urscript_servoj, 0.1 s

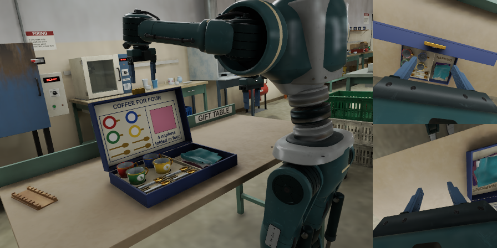R joints 103 55 -117 133 -96 73 -98, 325 -197 216, 1 0 -100, 8 100 0, 60. L joints 102 24 -91 63 -85 93 36, 602 165 378, 12 -1 -99, -4 -100 0, 86. Torso joints 501. Base. Camera -359 799 449, 73 -64 -24, -68 -73 -10
servoj([1.8031, 0.9597, -2.0340, 2.3239, -1.6700, 1.2766, -1.7146]) # right
rq_move(115) # right
servoj([1.7880, 0.4211, -1.5970, 1.0917, -1.4907, 1.6223, 0.6334]) # left
rq_move(56) # left
set_torso([0.501])
set_base([0.000, 0.000, 0.0000])

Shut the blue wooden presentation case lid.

servoj([1.8272, 1.0386, -2.0680, 2.3303, -1.6785, 1.2847, -1.7797]) # right
servoj([1.7832, 0.3578, -1.5986, 0.9266, -1.5044, 1.6103, 0.5312]) # left
